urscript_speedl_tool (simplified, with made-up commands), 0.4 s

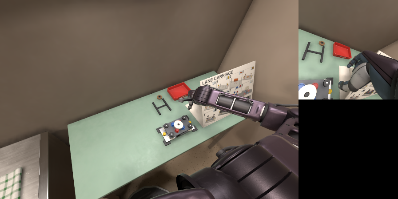R 208 560 419, 1 100 0, 14 0 99, 27, tips 13 12 104, 13 67 105, 6 37 62, -8 34 55, -18 32 50. Base. Camera 753, 0 78 62, 100 0 0

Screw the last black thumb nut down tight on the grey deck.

halt
